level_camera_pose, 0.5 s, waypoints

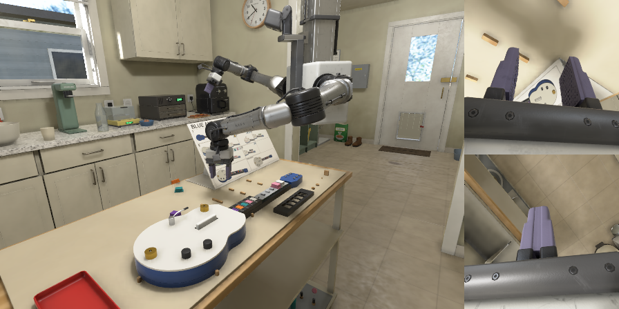R -143 37 1532, -50 85 -14, -34 -4 94, 0. L -54 338 923, 1 100 1, -97 1 23, 50. Base. Camera 436, -1 27 96, 100 3 0
R464509633450585486466496594000 L487585481501600501403501523050 B500500500

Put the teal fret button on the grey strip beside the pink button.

R464509633450585485466496594000 L442588484500600500401500487050
